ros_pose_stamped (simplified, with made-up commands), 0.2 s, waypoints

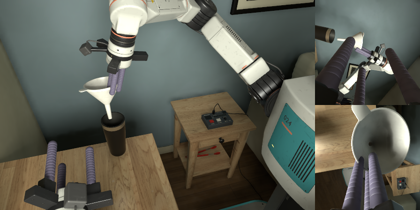R 616 -256 327, 24 -9 -97, 58 -78 22, 14. L 738 -19 342, -1 -100 3, 49 2 87, 70. Camera 639 335 740, -20 -75 -64, -97 26 0
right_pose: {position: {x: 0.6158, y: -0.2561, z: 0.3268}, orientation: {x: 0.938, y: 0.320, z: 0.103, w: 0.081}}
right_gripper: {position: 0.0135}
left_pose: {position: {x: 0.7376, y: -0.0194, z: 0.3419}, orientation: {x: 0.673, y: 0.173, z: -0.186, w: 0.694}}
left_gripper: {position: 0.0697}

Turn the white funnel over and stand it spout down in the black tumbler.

right_pose: {position: {x: 0.6072, y: -0.2589, z: 0.3170}, orientation: {x: 0.928, y: 0.332, z: 0.086, w: 0.147}}
right_gripper: {position: 0.0003}
left_pose: {position: {x: 0.7375, y: -0.0190, z: 0.3422}, orientation: {x: 0.674, y: 0.173, z: -0.186, w: 0.694}}
